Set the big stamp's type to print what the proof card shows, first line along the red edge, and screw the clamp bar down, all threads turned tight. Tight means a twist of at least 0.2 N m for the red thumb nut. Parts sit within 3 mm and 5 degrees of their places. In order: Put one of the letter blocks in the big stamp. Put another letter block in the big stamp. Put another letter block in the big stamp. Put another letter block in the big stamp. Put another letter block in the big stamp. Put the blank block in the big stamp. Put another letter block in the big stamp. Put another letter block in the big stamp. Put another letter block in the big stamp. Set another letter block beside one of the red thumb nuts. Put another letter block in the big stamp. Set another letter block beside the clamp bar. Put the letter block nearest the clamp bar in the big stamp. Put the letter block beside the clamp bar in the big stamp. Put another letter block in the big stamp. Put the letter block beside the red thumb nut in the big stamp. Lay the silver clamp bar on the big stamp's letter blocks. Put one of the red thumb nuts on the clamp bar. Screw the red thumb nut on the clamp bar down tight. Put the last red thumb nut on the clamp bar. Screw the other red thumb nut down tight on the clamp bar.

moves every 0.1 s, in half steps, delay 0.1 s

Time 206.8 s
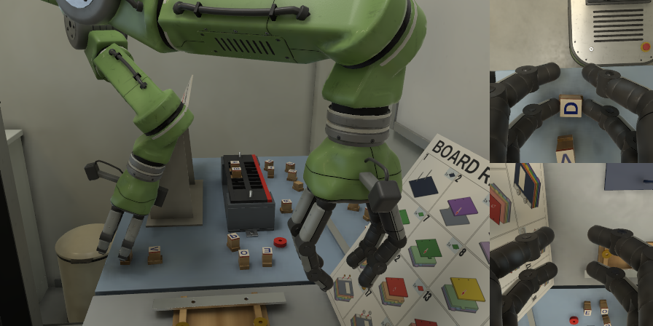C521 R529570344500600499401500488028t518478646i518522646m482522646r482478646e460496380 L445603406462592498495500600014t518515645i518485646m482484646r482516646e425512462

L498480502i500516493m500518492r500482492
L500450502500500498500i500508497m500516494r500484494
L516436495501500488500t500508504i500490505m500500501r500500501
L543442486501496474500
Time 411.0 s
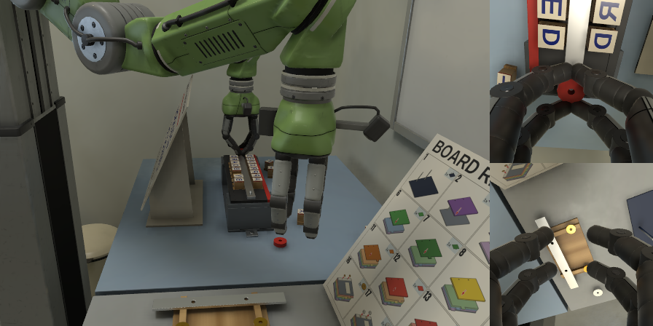C521 R519564361500600500477500403028t518478647i518521647m482522647r482478647e455514403 L498588499500600500400500502000t518506646i518494647m482495647r482506647e423518512

L498498500500616500500
L498498500498616500500
L498498502500616500500
L498500502500616500500
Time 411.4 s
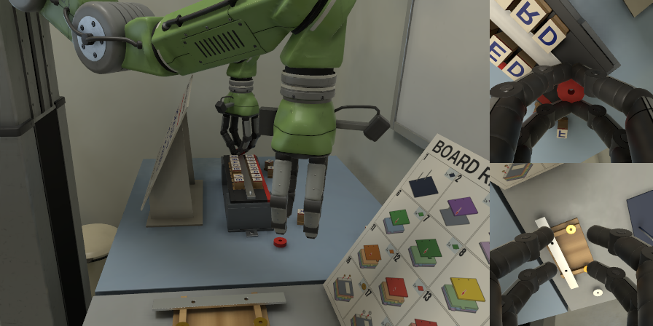C521 R519564362500600500477500403028t518478647i518521647m482522647r482478647e455514403 L498588499500600500434500575000t518506646i518494647m482495647r482506647e423521512

L498500500500616500500
L498498500500616500500
L498498502500616500500
L498498502500614500500
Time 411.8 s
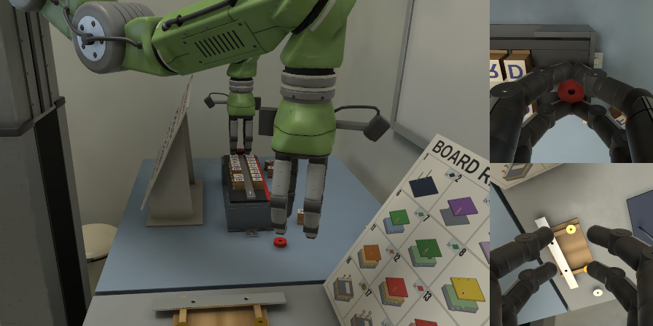C521 R519564361500600500477500403028t518478647i518521647m482522647r482478647e455514403 L498588499500600500512500599000t518506646i518494647m482495646r482506647e423524512

L498498500500614500500
L496498500500616500500
L496498500500616500500
L498498500500616500500
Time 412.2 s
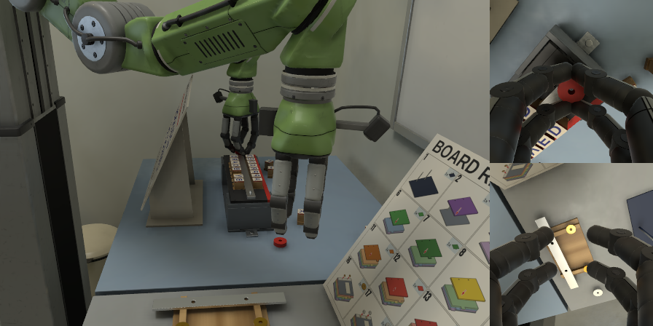C521 R519564361500600500477500403028t518478647i518521647m482522647r482478647e455514403 L498588499500600500581500559000t518506646i518494647m482495646r482506647e422526512

L498498502500616500500
L498498502500616500500
L498498500500616498500
L498498500500608500500
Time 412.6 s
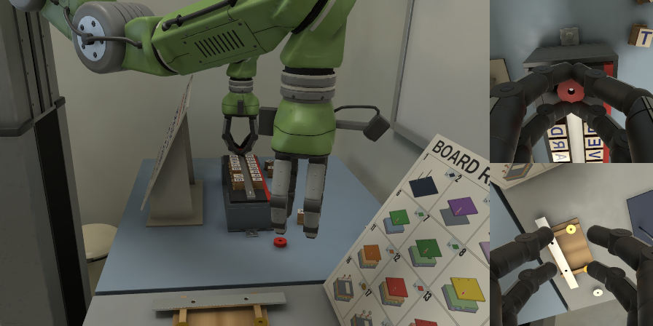C521 R519564361500600500477500403028t518478647i518521647m482522647r482478647e455514403 L498588499500600501598500480000t518506646i518494647m482495646r482506647e422528512

L498498502500568500500
L498498502498528500500
Lt500493496i500513493m500512494r500487494
Lt500494497i500511495m500510496r500489495
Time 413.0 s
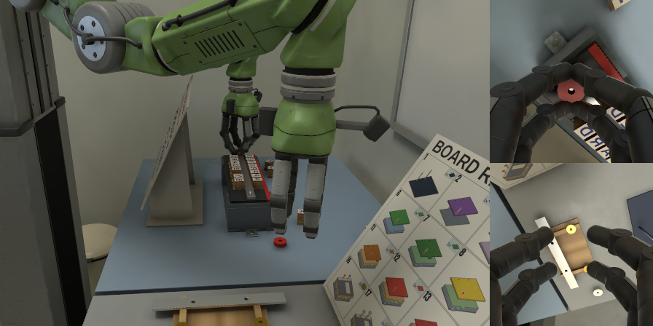C521 R519564361500600500477500403028t518478647i518521647m482522647r482478647e455514403 L498588499500600500581500442000t518506646i518494647m482495646r482506647e422529512

L498498500500490500500
L498498500500452500500t500497498i500506497m500505497r500494497
L498498500500412500500t500504500i500497499m500497499r500502499
L498498502500390500500t500507500i500492500m500492500r500508500
